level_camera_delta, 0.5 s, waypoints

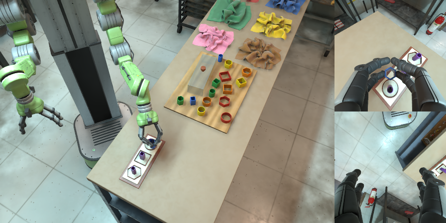R -530 964 624, 4 99 -11, 98 -1 22, 126, tips 18 -74 147, 18 74 147, -18 74 147, -18 -74 147. L -88 1104 612, 18 77 -62, -96 0 -27, 0, tips 18 8 144, 18 -8 144, -18 -18 147, -18 19 147. Base. Camera 1237, -2 82 58, 100 2 0

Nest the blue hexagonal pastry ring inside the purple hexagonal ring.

R501500500 L421501412499522500504t500502501i500498501m500506498r500494498 B500500500
